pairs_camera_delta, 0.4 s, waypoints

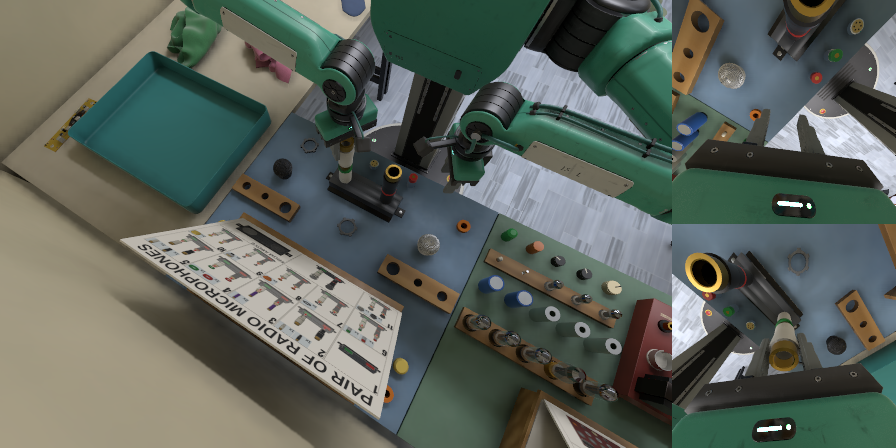R 22 -164 663, 3 34 94, -89 43 -13, 39. L 247 -100 660, 4 33 94, 4 -94 33, 40. Base. Camera 745, -4 -33 -94

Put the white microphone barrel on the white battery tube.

R: position x=-1 y=+2 z=+15 rotation rx=+0.1 ry=-0.1 rz=-0.5 grip=-10 | L: position x=+0 y=+0 z=+0 | base forward=+0 left=+0 turn_left=+0.0
